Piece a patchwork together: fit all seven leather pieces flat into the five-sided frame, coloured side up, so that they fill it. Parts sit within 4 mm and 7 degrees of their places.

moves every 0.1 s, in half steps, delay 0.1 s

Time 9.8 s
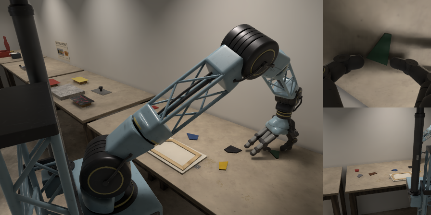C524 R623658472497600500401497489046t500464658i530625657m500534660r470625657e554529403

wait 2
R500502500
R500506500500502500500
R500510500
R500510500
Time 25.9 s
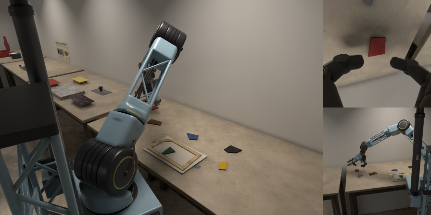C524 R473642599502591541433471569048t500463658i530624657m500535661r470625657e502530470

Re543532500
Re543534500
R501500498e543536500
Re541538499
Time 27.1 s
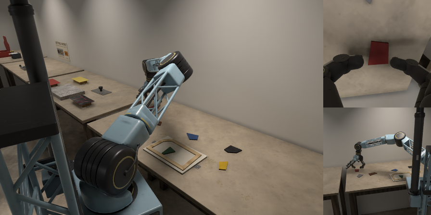C524 R473651605499599514433489573048t500463658i530624657m500535661r470624657e507562486

R501530508486500501500e468560530
R503522503e492534512
R500510500e500514506
R498504499t500503500m500497500
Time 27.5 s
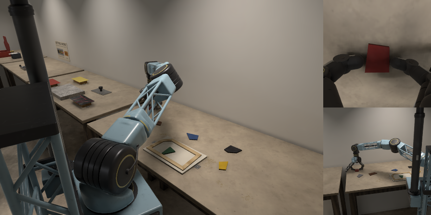C524 R473658607497600502433497574048t500463658i530624657m500535661r470624657e500575493

R500500500t500504500m500495500
hold
Rt500503500m500495500
Rt500505500m500496500
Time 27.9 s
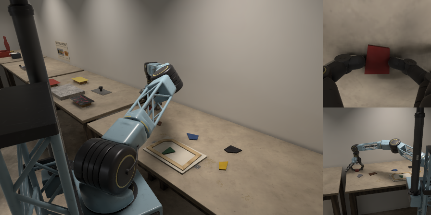C524 R473659607498600502433497574041t500466658i530624657m500531660r470624657e500576493

Rt500503499i500499501m500498499r500498502
Rt500502499i500497502r500495504
Ri500496503r500494505
Ri500497503r500495504
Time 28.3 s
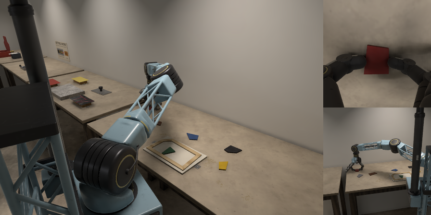C524 R473659607498600502433497574039t500468658i530622659m500530661r470621660e500576493

Ri500495504r500496503
hold
hold
R501488498501500498500
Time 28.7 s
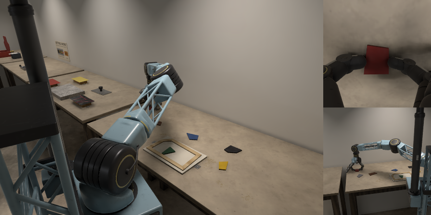C524 R473659607498600502433497574039t500468658i530617664m500530661r470617663e500576493

R500476497507500498500
R501456493518502497500
R502446489528504498500
R503440479534506498500
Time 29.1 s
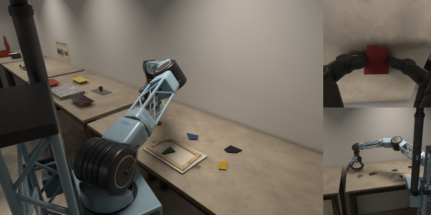C524 R473653607500599511433492574039t500468658i530616664m500530661r470616664e504570490

R503450463534510501500e573412423
R504460450533512502500e567414418
R506466441530516502500e553414419
R506474415520524507500e540410415
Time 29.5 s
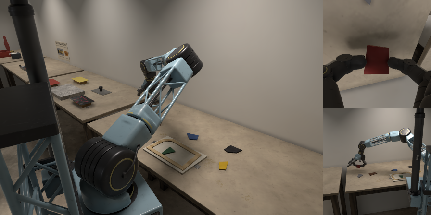C524 R474643599501594534439474575039t500468658i530616664m500530660r470616664e517551475

R510486382509534514500e532408409
R517496359502542515500e523408403
R517498353498544517500e514412406
R514500353495544517500e502414406
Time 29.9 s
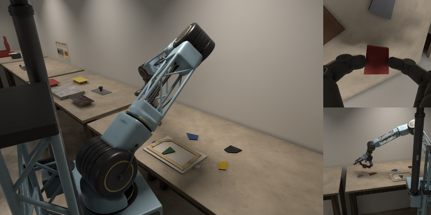C524 R477641575504591541462463585039t500468658i530616664m500530660r470616664e524532456

R516500354495546517500e491418407
R514500353497546516500e483420408
R514500353497546516500e474420405
R516500354495544514500e463422406
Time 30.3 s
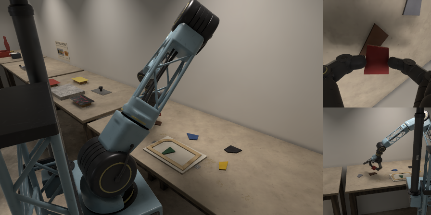C524 R480641545505592539495461592039t500468658i530616664m500530660r470616664e522513436

R516500354495546514500e453426405
R516500354495546514500e444430406
R516502354492546515500e443438410
R516518360478546516500e484472433
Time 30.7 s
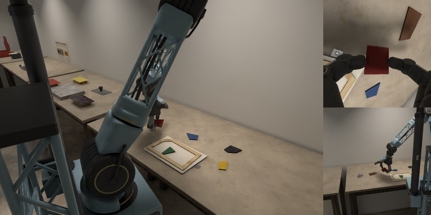C524 R484641514508593535529464589039t500468658i530616664m500530660r470616664e512497416

R517534368463544518500e534508461
R515546388457538518500e562530490
R511550411463530515500e560536510
R505540443474520509500e542528518
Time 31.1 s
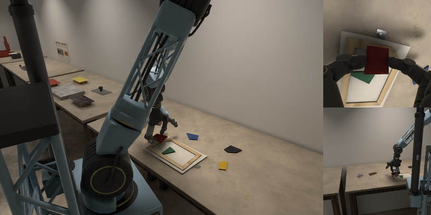C524 R487648488504599512558488581039t500468658i530616664m500530660r470616664e513494406

R504528471486510504500e522518517
R502512491
hold
hold
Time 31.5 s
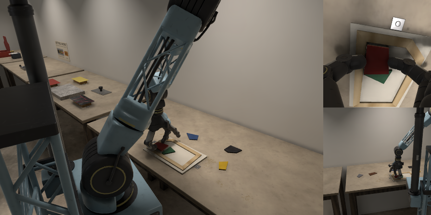C524 R488653482502600503563496577039t500468658i530616664m500530660r470616664e518498408

hold
R498500499
R497504497
R497508497498502499500
R498510499
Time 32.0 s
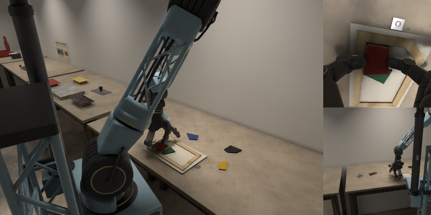C524 R487653482502600503563496577039t500468658i530616664m500530660r470616664e518498409

R500508500500500500500
R501508498r500499501
Rt500501500m500499500r500499500
Rt500499500m500501500r500500499
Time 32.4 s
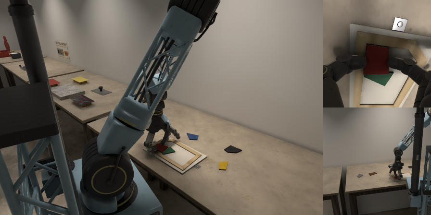C524 R487655481502600503563496577039t500468658i530616664m500530660r470616664e518499410

Rr500501499
Rt500498500m500502500
Rt500498500
Rt500497500m500502500
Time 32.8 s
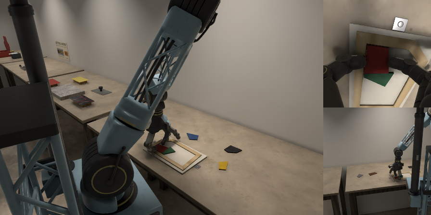C524 R487656481502600503563496577041t500467658i530616664m500531661r470617663e518499411

hold
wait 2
R500490500
R499476502503500500500
R498454506511498496500t500501500i500503498r500503498
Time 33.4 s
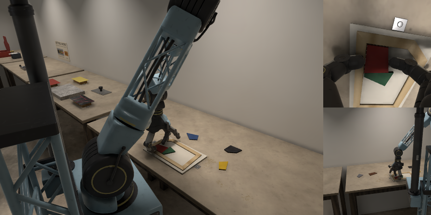C524 R487654482502600503563496577044t500465658i530616664m500533661r470617663e518498410

R492438515522494493500t500498500i500506496m500502499r500505496e435450441
R483436535533490489500i500506495r500506496e423450446
R474448557539484489500i500504496r500505496e413454469
R468464573532480491500t500499500i500504496e431472503
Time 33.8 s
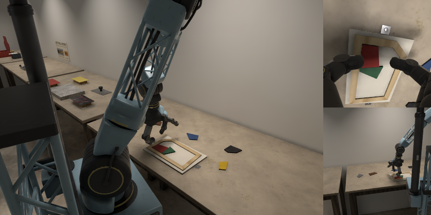C524 R485643487507598521559479578047t500464658i530621661m500534660r470623659e506490400

R464482583518476492500e481500537
R465494592508476494500i500505496r500501499e528524559
R461500602504474495500i500505496
R455498612504470495500
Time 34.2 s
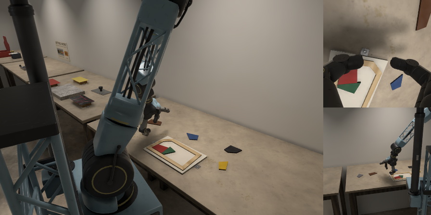C524 R478639505508594533544467584048t500463658i530623659m500535660r470624657e501489406

R450498621502468494500i500501499e550556594
R452500625502468494500i500501499e546564599
R450500627504468493500e535566603
R449500628504466493500e522568602
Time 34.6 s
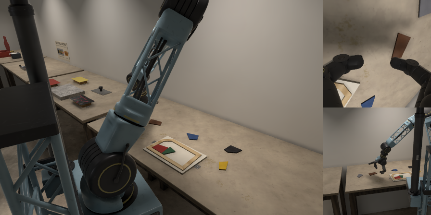C524 R467639530503593535522465591048t500463658i530623658m500535660r470625657e512500425

R451506629502466491500i500502498e515572604
R451512629501466493500e508580606
R453514621502470491500e498576597
R458514606505474491500e488564580
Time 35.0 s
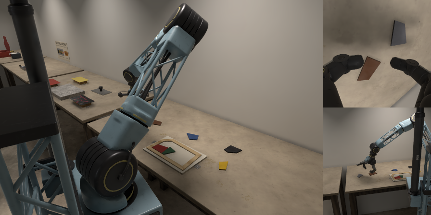C524 R456641556499593536498464593048t500463658i530623659m500535660r470625657e516516447

R470510577508480494500
R483506544507488495500
R495502517
R499498504503498500500
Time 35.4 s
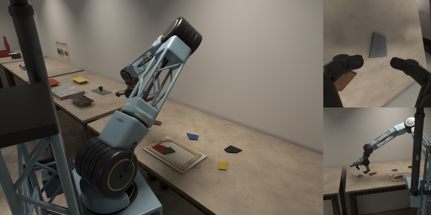C524 R450643570499592538485462591048t500463658i530623659m500535660r470625657e513526460

hold
R501498498
hold
hold
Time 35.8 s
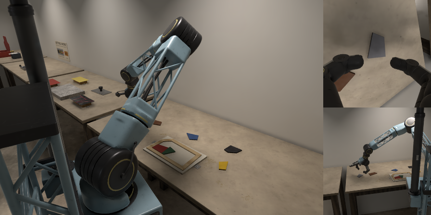C524 R450643571499592539484461591048t500463658i530623659m500535660r470625657e513526460

hold
hold
R501498498
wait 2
R500500500
R500502503
R501510508492500501500
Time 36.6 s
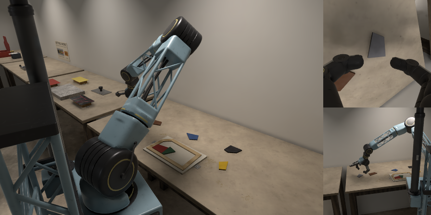C524 R450643570499592539484461591048t500463658i530623659m500535660r470625657e513526460

R501520514482500500500
R500536524466500499500
R498546530459498499500
R496552531459498498500e476600582
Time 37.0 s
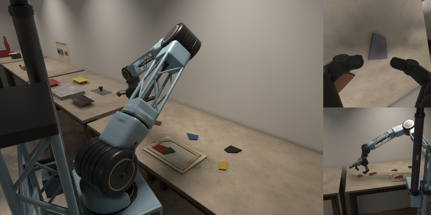C524 R451646573499596527484473595048t500463658i530623659m500535660r470625657e513534467

R497548524466498499500e472586568
R499538513479500500500e479556543
R500526506
R502514501
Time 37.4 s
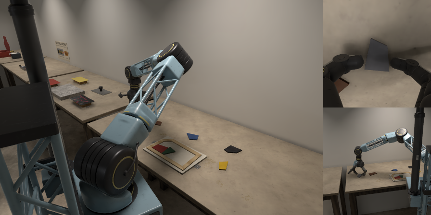C524 R450656578499600503483497598048t500463658i530623659m500535660r470625657e508551480

R503508500t500502500i500502498m500498500
R500504500t500505500m500495500
hold
Rt500503500m500495500
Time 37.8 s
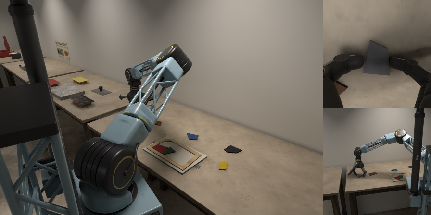C524 R450659578499600503483497599045t500465658i530622659m500533660r470625657e507553481

Rt500505500m500496500
Rt500502500i500502498m500499500r500498501
Ri500500499r500495504
Rt500501499i500499500m500498499r500495504
Rt500502499
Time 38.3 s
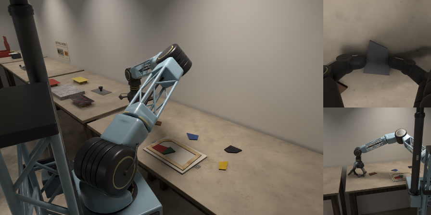C524 R450659578499600503483497599038t500468658i530619662m500530660r470621659e507552481

Ri500502498r500497503
Rr500497503
hold
hold
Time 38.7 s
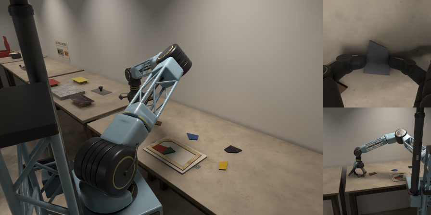C524 R450659578499600503483497599038t500468658i530615665m500530660r470618663e507552481

R498488499503500500500
R500474497507500501500r500498501
R504448493521500500500
R509432484535502499500e532414430
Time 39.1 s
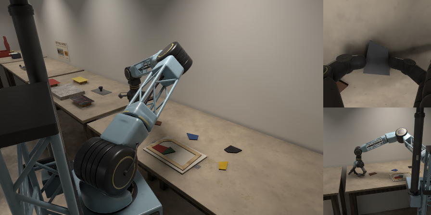C524 R450655578499600506483493598038t500468658i530615665m500530660r470615664e508550480

R515428465543504500500e535394408
R522440448541508501500e534396397
R532460424531512504500e533410396
R544478401516516503500e529424400
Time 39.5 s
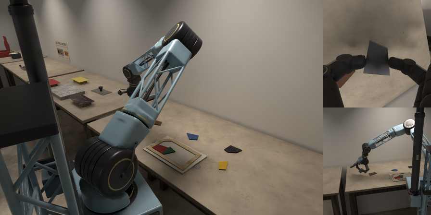C524 R454642571500594535487466593038t500468658i530615665m500530660r470615665e514530463

R557492383503520505500e523430403
R561498375498524506500e516432403
R562500371496524505500e507436400
R564502370495524503500e499438398
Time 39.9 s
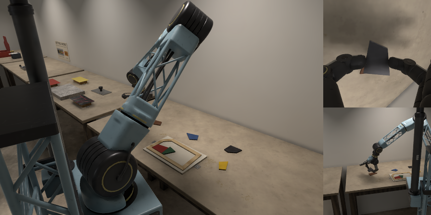C524 R465640547502592539503461592038t500468658i530615665m500530660r470615665e519514442

R564500370495524503500e492440397
R564500370495524503500e485442396
R561500375495524503500e476446400
R559500381495522503500e471452406
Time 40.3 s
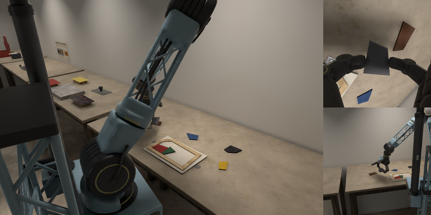C524 R479640520506593536519463591038t500468658i530615665m500530660r470615665e516501420

R555500391496520502500e466456412
R551500399496520502500e465462422
R548500406496518502500e465468427
R549500405490518502500e460470433
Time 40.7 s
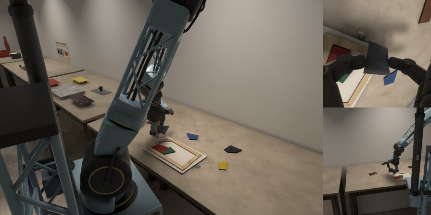C524 R490640497510594533533465588038t500468658i530615665m500530660r470615665e509491401

R553500397483520504500e452472439
R555506394476522509500e471482445
R557520393468522515500
R557536396464520519500
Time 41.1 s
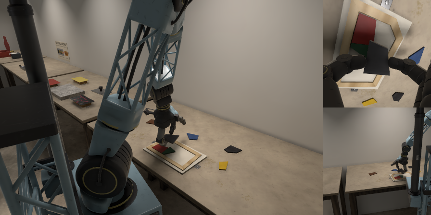C524 R501641476510597521546477586038t500468658i530615665m500530660r470615665e500485388

R548548412473516516500
R535548432482512508500e556528496
R519538460490508502500
R511524481
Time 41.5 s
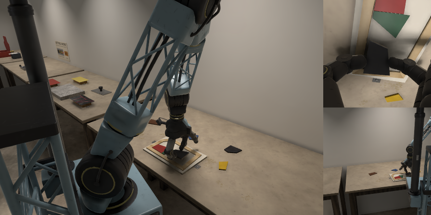C524 R510651459502600504557496582038t500468658i530615665m500530660r470615665e513491382

hold
R500502500
hold
hold
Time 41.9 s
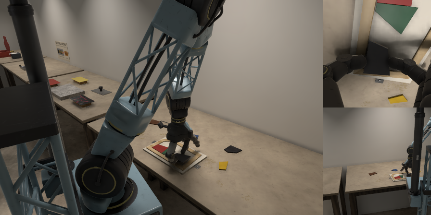C524 R510653457502600503558496582038t500468658i530615665m500530660r470615665e515493384

hold
hold
R498502499499502502500
R497504497
R498508499502500501500
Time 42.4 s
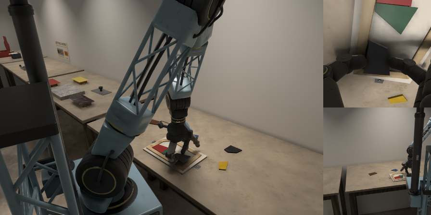C524 R510653457502600503558497581038t500468658i530615665m500530660r470615665e516493384

R498510499
R500510500
R500510500t500501500i500504497
Ri500501499m500499500
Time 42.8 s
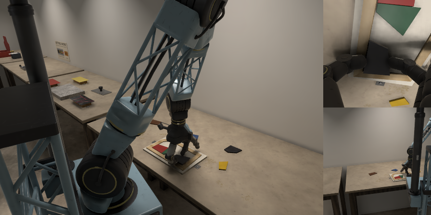C524 R510655457501600503558497581038t500468658i530615665m500530660r470615665e517493385

Rt500499500i500501500m500501500
Ri500499501
Rt500498500m500502500
Rt500498500
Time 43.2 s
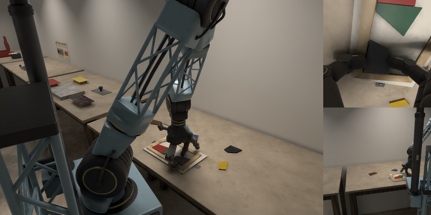C524 R510656457501600503558497581039t500468658i530616664m500530660r470615665e517494386

Rt500498500
Rt500498500
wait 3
Re480490514
Re465482522
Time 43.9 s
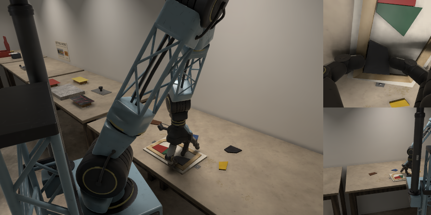C524 R510656457501600503558497581043t500466658i530616665m500532660r470615665e517494386

Re462482525
Re467486522
Re469486521
Re469488521
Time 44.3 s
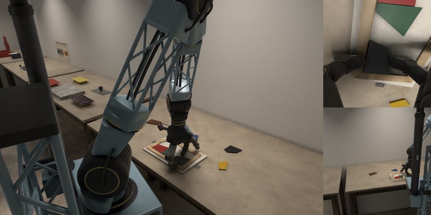C524 R510656457501600503558497581043t500465658i530616665m500532660r470615665e510490390

Re469488521
Rt500500501e470490519
Re474492517
Re474492517
